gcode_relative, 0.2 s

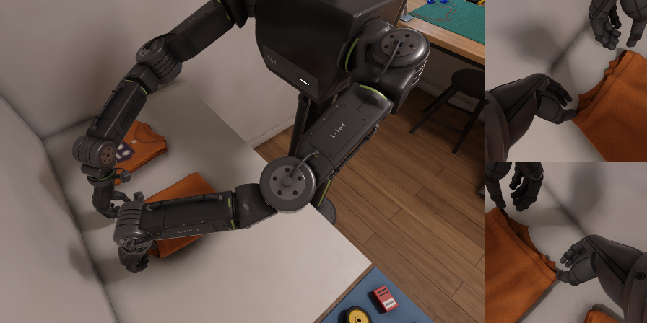R 621 -86 65, -39 1 -92, 90 24 -37, 15, tips 12 26 105, 18 53 105, 3 53 106, -11 54 102, -23 55 92. L 622 63 65, -39 -1 -92, -89 25 38, 14, tips 13 -26 105, 17 -53 105, 3 -53 105, -11 -53 102, -23 -53 92. Base. Camera 577 398 738, -37 -49 -79, -79 61 -1

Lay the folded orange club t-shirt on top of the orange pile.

T1 G91 G1 X1.0 Y-0.3 Z9.4 A0.7 B-3.2 C-0.5 S15.2
T2 G91 G1 X1.0 Y-0.2 Z9.4 A-0.3 B-3.3 C0.3 S14.9
T2 M100 (little) 0.0 -1.2 0.0
